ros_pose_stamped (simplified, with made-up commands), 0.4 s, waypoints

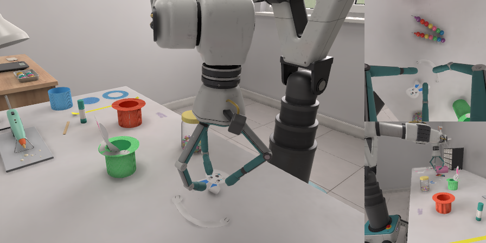R 549 241 79, 1 -1 -100, 65 -76 1, 42, tips 0 -27 172, 24 14 175, -23 14 174. Base. Camera 816 581 413, -46 -78 -42, -86 51 0
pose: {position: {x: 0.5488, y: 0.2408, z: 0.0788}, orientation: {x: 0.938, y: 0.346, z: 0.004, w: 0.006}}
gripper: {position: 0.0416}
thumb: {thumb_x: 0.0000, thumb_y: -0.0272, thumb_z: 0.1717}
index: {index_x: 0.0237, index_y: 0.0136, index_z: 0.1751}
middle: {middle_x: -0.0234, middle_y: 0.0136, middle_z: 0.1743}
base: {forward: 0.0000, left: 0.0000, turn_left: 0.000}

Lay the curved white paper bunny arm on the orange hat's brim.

pose: {position: {x: 0.5543, y: 0.2623, z: 0.0314}, orientation: {x: 0.939, y: 0.345, z: 0.002, w: 0.000}}
gripper: {position: 0.0380}
thumb: {thumb_x: 0.0000, thumb_y: -0.0263, thumb_z: 0.1680}
index: {index_x: 0.0221, index_y: 0.0132, index_z: 0.1679}
middle: {middle_x: -0.0223, middle_y: 0.0130, middle_z: 0.1676}
base: {forward: 0.0000, left: -0.0001, turn_left: 0.000}
